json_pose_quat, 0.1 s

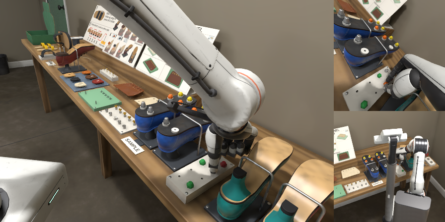R 578 240 50, -1 -1 -100, 37 93 -1, 0, tips 21 51 176, 23 79 178, 9 62 99, -14 58 88, -30 57 79. Base. Camera 458 -233 458, -4 88 -48, 100 8 6
{"arm": {"position": [0.578, 0.240, 0.050], "rotation": [0.003, -0.187, -0.982, 0.003], "gripper": 0.000, "thumb": [0.021, 0.051, 0.176], "index": [0.023, 0.079, 0.178], "middle": [0.009, 0.062, 0.099], "ring": [-0.014, 0.058, 0.088], "little": [-0.030, 0.057, 0.079]}, "base": [0.000, 0.000, 0.000]}

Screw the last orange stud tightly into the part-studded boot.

{"arm": {"position": [0.580, 0.240, 0.067], "thumb": [0.021, 0.058, 0.175], "index": [0.024, 0.073, 0.176], "middle": [0.009, 0.062, 0.100]}}
